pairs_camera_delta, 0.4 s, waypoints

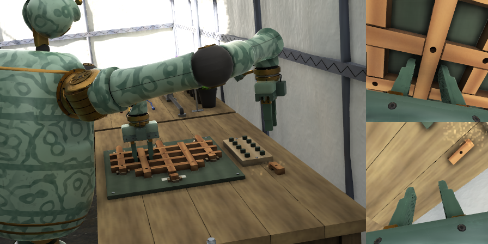R 234 5 1478, 10 97 23, 35 -25 90, 37. L -125 123 1760, 10 97 22, 98 -13 13, 37. Base. Camera 515, -10 -97 -23

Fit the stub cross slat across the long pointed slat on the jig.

R: position x=+2 y=+3 z=+6 rotation rx=-0.1 ry=-1.0 rz=-0.2 grip=+40 | L: position x=-1 y=-10 z=-2 rotation rx=+0.0 ry=+0.1 rz=+0.1 | base forward=+0 left=+0 turn_left=+0.0
